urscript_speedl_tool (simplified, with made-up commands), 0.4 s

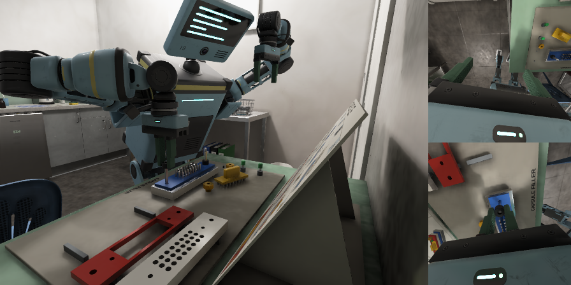R -119 183 556, 0 100 0, -86 0 50, 21. L 204 -40 940, 0 100 0, -71 0 -70, 110. Base. Camera 282, 0 23 97, 100 -2 0

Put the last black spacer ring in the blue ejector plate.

right: speedl(in_tool([-0.008, 0.009, 0.007, 0.00, 0.00, 0.00]), a=5)
right: rq_move(255)
left: speedl(in_tool([0.000, 0.000, 0.000, 0.00, 0.00, 0.00]), a=5)
left: rq_move(0)
set_base([0.000, 0.000, 0.000])
